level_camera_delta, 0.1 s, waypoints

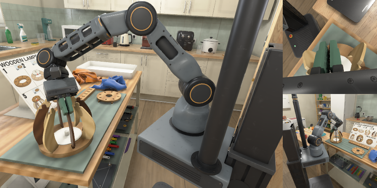R -227 284 476, 41 74 -53, -80 1 -60, 6. Base. Camera 466, 2 41 91, 100 -6 0

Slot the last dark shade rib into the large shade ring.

R500505500500500500494 B501500500
